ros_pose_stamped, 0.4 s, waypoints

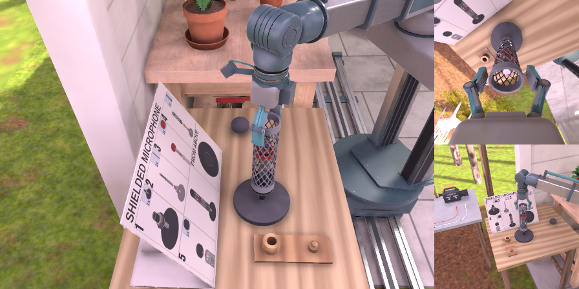R 732 346 267, 0 0 -100, -73 -68 0, 76. Camera 974 859 794, -17 -68 -71, -96 29 -4
pose: {position: {x: 0.7322, y: 0.3455, z: 0.2672}, orientation: {x: -0.918, y: 0.397, z: 0.000, w: 0.001}}
gripper: {position: 0.0756}

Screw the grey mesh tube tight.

pose: {position: {x: 0.7321, y: 0.3456, z: 0.2669}, orientation: {x: -0.997, y: -0.083, z: 0.001, w: 0.000}}
